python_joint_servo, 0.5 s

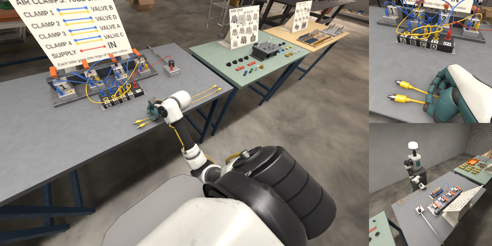R joints 16 5 124 23 -91 28, 493 -159 -3, 5 50 -86, 99 -12 -1, 0, tips 18 37 107, 19 51 108, 6 43 74, -10 40 66, -21 39 60. Torso joints 266. Base. Camera 100 -49 504, 44 -38 -82, -59 -80 6
arm.servo_j([0.273, 0.083, 2.170, 0.403, -1.580, 0.483])
arm.gripper.move(0.000)
arm.move_thumb(0.018, 0.037, 0.107)
arm.move_index(0.019, 0.051, 0.108)
arm.move_middle(0.006, 0.043, 0.074)
arm.move_ring(-0.010, 0.040, 0.066)
arm.move_little(-0.021, 0.039, 0.060)
torso.move(0.266)
base.move(0.000, 0.000, 0.000)

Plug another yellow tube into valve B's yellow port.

arm.servo_j([0.348, 0.077, 2.092, 0.402, -1.579, 0.475])
arm.move_thumb(0.018, 0.047, 0.101)
arm.move_index(0.021, 0.042, 0.102)
arm.move_middle(0.006, 0.044, 0.069)
arm.move_ring(-0.010, 0.040, 0.062)
arm.move_little(-0.020, 0.040, 0.055)
